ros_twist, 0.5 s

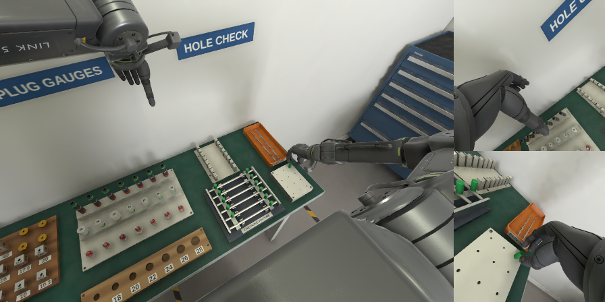R 404 -498 890, 6 0 -100, 100 2 6, 16, tips 13 25 105, 20 53 106, 5 53 105, -8 34 55, -18 33 50. L 562 -65 1278, 0 0 -100, -100 0 0, 81, tips 13 10 103, 18 -89 104, 3 -90 105, -11 -90 102, -24 -88 86. Base. Head -29 52. Camera 120 -39 1556, 54 -30 -79, -48 -88 0

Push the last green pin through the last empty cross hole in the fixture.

right_twist: {linear: {x: -0.001, y: 0.001, z: -0.031}, angular: {x: 0.00, y: 0.00, z: 0.00}}
right_gripper: {position: 0.015}
right_thumb: {thumb_x: 0.000, thumb_y: 0.000, thumb_z: 0.000}
right_index: {index_x: 0.000, index_y: 0.000, index_z: 0.000}
right_middle: {middle_x: 0.000, middle_y: 0.000, middle_z: 0.000}
right_ring: {ring_x: 0.000, ring_y: 0.000, ring_z: 0.000}
right_little: {little_x: 0.000, little_y: 0.000, little_z: 0.000}
left_twist: {linear: {x: 0.000, y: 0.000, z: 0.000}, angular: {x: 0.00, y: 0.00, z: 0.00}}
left_gripper: {position: 0.081}
left_thumb: {thumb_x: 0.000, thumb_y: 0.000, thumb_z: 0.000}
left_index: {index_x: 0.000, index_y: 0.000, index_z: 0.000}
left_middle: {middle_x: 0.000, middle_y: 0.000, middle_z: 0.000}
left_ring: {ring_x: 0.000, ring_y: 0.000, ring_z: 0.000}
left_little: {little_x: 0.000, little_y: 0.000, little_z: 0.000}
cmd_vel: {linear: {x: 0.000, y: 0.000}, angular: {z: 0.000}}
head: {pan: 0.00, tilt: 0.00}
